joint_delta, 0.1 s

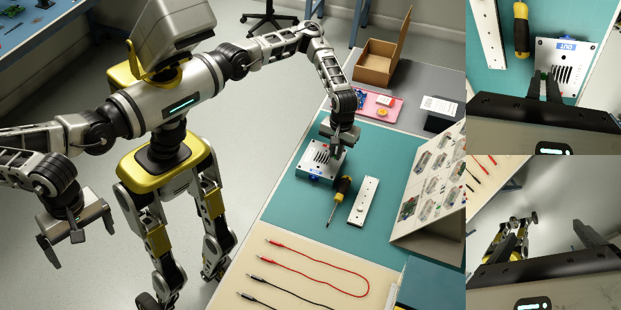R joints 10 111 13 112 119 -103 25, 310 -394 1199, 0 0 -100, 0 -100 0, 110. L joints 8 84 -19 117 80 -83 -46, 332 397 941, 0 1 -100, -97 -26 0, 12. Torso joints 469. Base. Camera 936 -515 2005, -54 45 -71, 65 76 -2

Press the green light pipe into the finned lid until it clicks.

R499503502498502499499500 L467685392541584708528489 T498 B500500500
